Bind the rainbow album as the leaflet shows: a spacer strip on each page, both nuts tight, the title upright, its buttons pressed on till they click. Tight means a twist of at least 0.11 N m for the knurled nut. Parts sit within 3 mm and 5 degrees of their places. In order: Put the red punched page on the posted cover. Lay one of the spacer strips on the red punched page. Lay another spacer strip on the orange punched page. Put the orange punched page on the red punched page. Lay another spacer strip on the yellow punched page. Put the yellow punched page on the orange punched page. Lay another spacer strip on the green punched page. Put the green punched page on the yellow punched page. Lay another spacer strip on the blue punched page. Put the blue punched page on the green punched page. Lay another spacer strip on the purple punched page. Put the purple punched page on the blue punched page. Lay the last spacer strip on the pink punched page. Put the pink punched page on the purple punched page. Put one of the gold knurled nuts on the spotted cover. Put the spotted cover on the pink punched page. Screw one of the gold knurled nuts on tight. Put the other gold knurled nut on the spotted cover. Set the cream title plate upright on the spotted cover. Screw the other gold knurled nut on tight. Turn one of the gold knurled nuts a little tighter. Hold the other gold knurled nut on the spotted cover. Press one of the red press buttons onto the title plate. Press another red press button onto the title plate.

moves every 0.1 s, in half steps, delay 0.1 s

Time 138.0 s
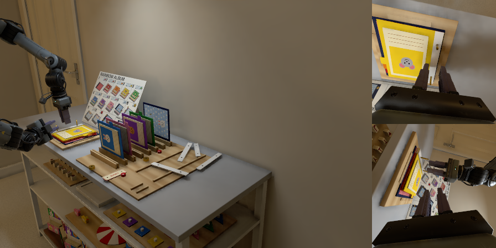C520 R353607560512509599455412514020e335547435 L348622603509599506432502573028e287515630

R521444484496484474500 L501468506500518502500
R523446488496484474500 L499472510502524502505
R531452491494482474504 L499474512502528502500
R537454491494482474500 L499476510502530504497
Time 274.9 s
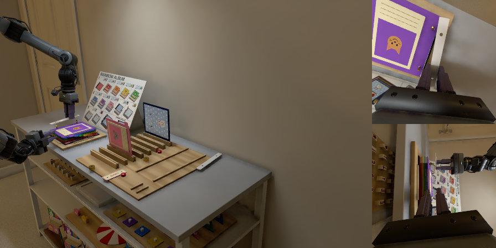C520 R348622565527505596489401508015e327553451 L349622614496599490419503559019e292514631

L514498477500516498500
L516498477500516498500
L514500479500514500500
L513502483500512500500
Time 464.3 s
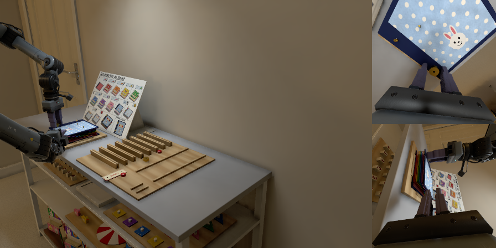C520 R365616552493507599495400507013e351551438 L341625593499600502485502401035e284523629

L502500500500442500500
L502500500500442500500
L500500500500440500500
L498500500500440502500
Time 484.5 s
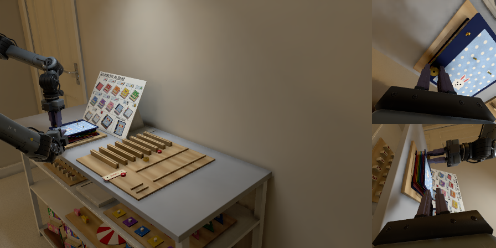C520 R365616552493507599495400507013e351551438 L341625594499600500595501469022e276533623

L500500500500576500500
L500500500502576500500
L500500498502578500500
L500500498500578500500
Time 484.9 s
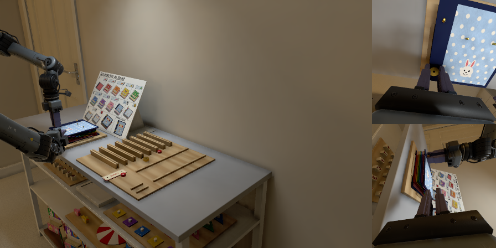C520 R365616552493507599495400507013e351551438 L342625593499600501558501418022e279528627

L500500498500576500500
L500500498500576502500
L500500498502578502500
L500500500502578500500
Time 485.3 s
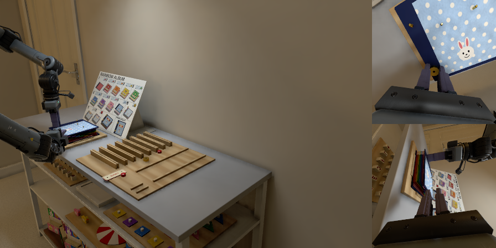C520 R365616552493507599495400507013e351551438 L341625593499600502501502400022e283524629

L500500500500576500500
L500500500500576500500
L500500500500578500500
L500500500500578500500
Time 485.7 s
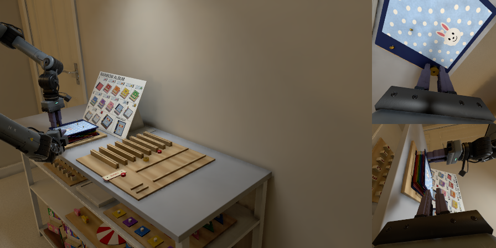C520 R365616552493507599495400507013e351551438 L341625592501600502445502417022e286519631

L500500500502576500500
L500500500502576500500
L500500500500576500500
L500500500500576500500
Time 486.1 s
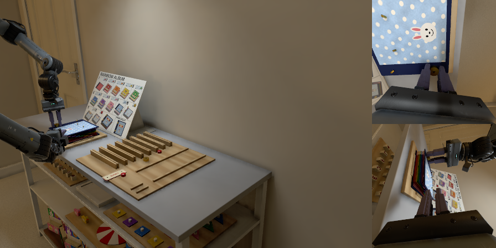C520 R365616552493507599495400507013e351551438 L340625592502600502407503462022e290515632

L500500500502578500500
L500500500502578500500
L500500500500562500500
L500500500500530500500
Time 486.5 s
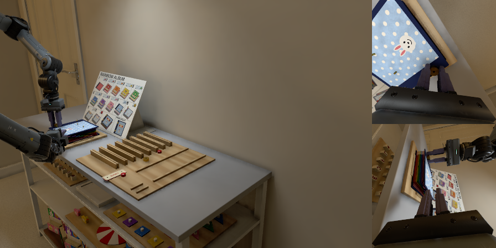C520 R365616552493507599495400507013e351551438 L340625593503600501402503520022e294510633

hold
hold
L500500500500500500514
L500500500500500500513
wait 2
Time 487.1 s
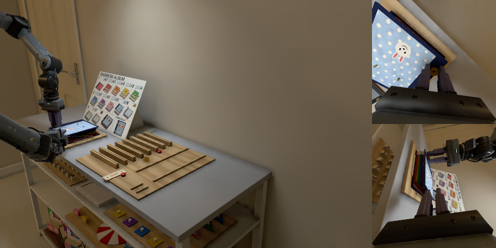C520 R365616552493507599495400507013e351551438 L339625593503600501404503527022e295510633

hold
hold
hold
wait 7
L500500500500488500500
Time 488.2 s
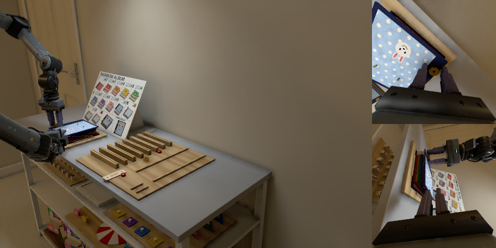C520 R365616552493507599495400507013e351551438 L339625593503600501404503527035e295510633

L500500500500464500500
L500500500500446500500
L500500502500440500500
L500500500500440500500
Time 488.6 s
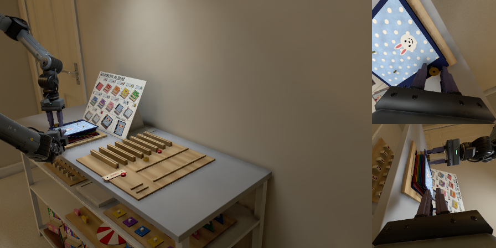C520 R365616552493507599495400507013e351551438 L340625593503600501400503497035e293512633

L500500500500442498500
L500500500500442500500
L500500502500440500500
L502500500500440500500
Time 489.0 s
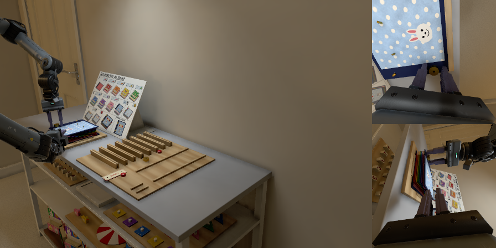C520 R365616552493507599494400507013e351551438 L340625592502600502415503447035e289516632

L500500500500440500500
L500500500500440498500
L500500500500442498500
L500500500500442500500
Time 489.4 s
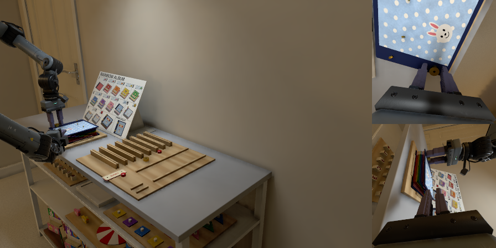C520 R365616552493507599495400507013e351551438 L341625592501600503448503415035e285520631

L500502500500440500500
L500500500498440500500
L500500500498442500500
L500500500500440500500
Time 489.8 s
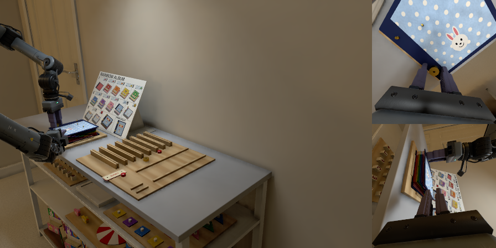C520 R365616552493507599495400507013e351551438 L341625593500600502491502400035e283524629

L500500498500440500500
L500500500500442500500
L500500500500442500500
L500500500500440500500
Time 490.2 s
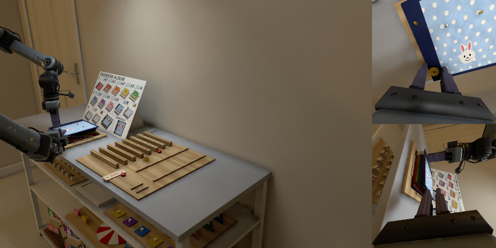C520 R365616552493507599495400507013e351551438 L341625593499600502537502407035e280527627

L500502500500440500500
L500500498500440500500
L500500498500440500500
L500500500500442500500
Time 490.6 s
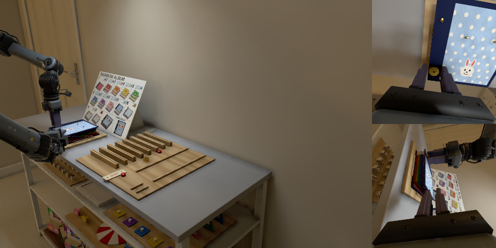C520 R365616552493507599495400507013e351551438 L341625593498600501571502430035e279530626

L500500500500442500500
L500500500500440500500
L500500500500452500500
L500500500500476500500
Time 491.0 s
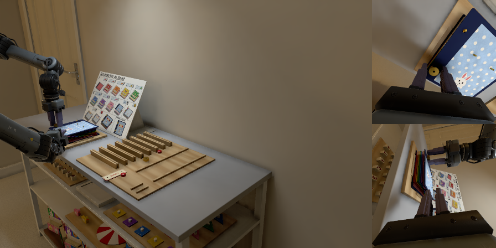C520 R365616552493507599495400507013e351551438 L341625594498600500596502471035e276533623

hold
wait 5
L500500500500500500496
hold
hold
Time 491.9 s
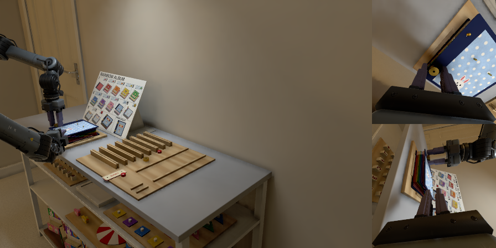C520 R365616552493507599495400507013e351551438 L341625594498600500596502473035e276533623

hold
L500500500500500500496
hold
L500500500500500500496
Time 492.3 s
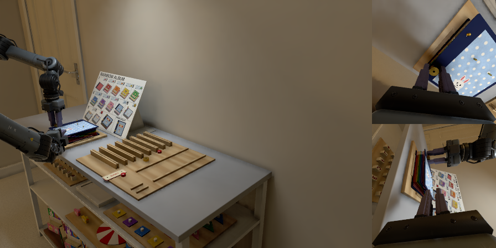C520 R365616552493507599495400507013e351551438 L341625594498600500596502473027e276533623

hold
L500500500500500500496
hold
L500500500500500500496
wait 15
L500500500500516500500
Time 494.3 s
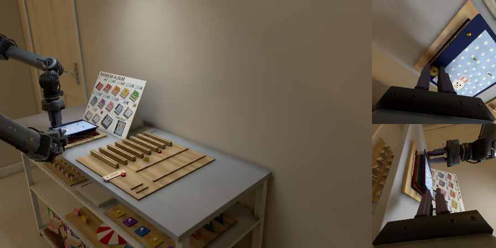C520 R365616552493507599495400507013e351551438 L341625594498600500596502473022e276533623

L500500500500546500500
L500500500500568500500
L500500500500574500500
L500500500502574500500
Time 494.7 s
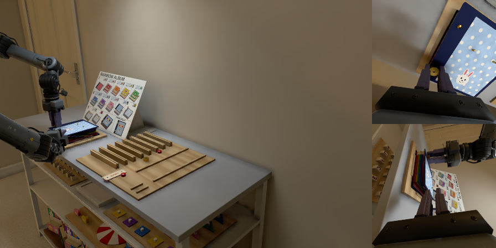C520 R365616552493507599495400507013e351551438 L341625593498600501579502439022e278530625

L500500500502574500500
L500500500500574500500
L500500500500576500500
L500500500500576500500
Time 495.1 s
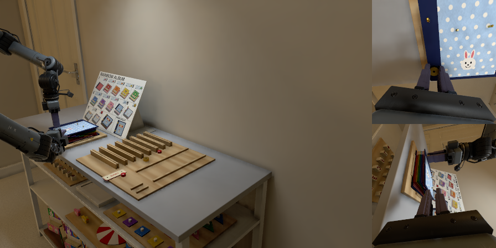C520 R365616552493507599495400507013e351551438 L341625593499600502533502406022e281526628

L500500500502574500500
L500500500502574500500
L500500500500574500500
L500500500502574502500
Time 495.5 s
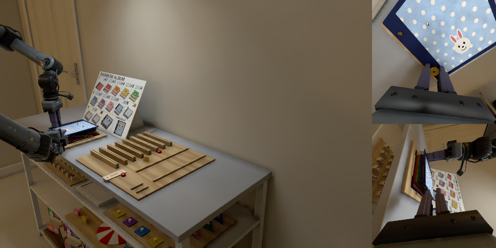C520 R365616552493507599495400507013e351551438 L341625592501600502483502401022e283523629

L500500500502576502500
L500500500500576500500
L500500500500574500500
L500500500500574500500
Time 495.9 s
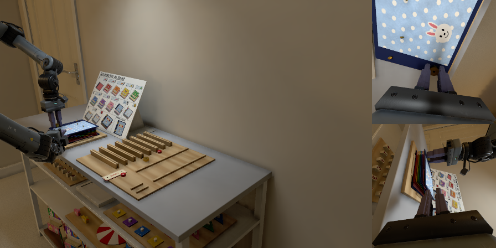C520 R365616552493507599495400507013e351551438 L340625592501600502432503427022e286519631

L500500500500574500500
L500500500500560500500
L500500500502530500500
hold
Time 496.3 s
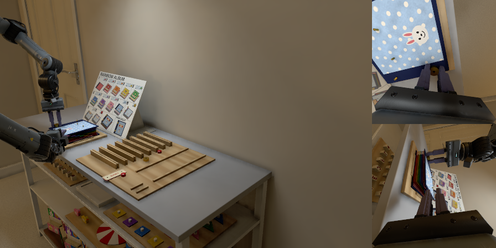C520 R365616552493507599495400507013e351551438 L340625593503600501403503474022e290515632

L500500500500500500500
hold
hold
L500500500500500500515
L500500500500500500513
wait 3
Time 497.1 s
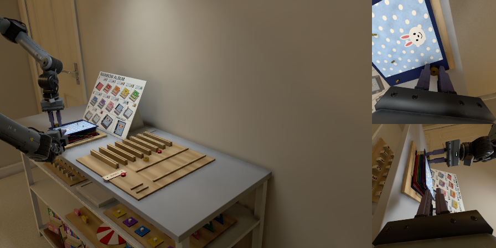C520 R365616552493507599495400507013e351551438 L340625593502600502403503475022e290515632

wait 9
L500500500500500500496
hold
hold
hold
